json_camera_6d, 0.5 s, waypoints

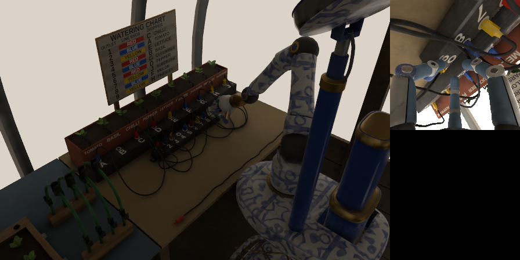R 86 -95 1694, -58 21 79, -58 -78 -22, 33, tips 0 -27 144, 20 11 147, -20 11 147. Base. Camera 1037, -1 -79 -62
{"arm": {"position": [0.086, -0.095, 1.694], "rotation": [-0.570, 0.589, -0.573, -0.583, -0.781, -0.223], "gripper": 0.033, "thumb": [0.000, -0.027, 0.144], "index": [0.020, 0.011, 0.147], "middle": [-0.020, 0.011, 0.147]}, "base": [0.000, 0.000, 0.000]}

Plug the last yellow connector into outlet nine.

{"arm": {"position": [0.145, -0.175, 1.679], "rotation": [-0.684, 0.463, -0.564, -0.684, -0.676, 0.274], "gripper": 0.032, "thumb": [0.000, -0.023, 0.147], "index": [0.020, 0.012, 0.146], "middle": [-0.020, 0.011, 0.147]}, "base": [0.000, 0.000, 0.000]}
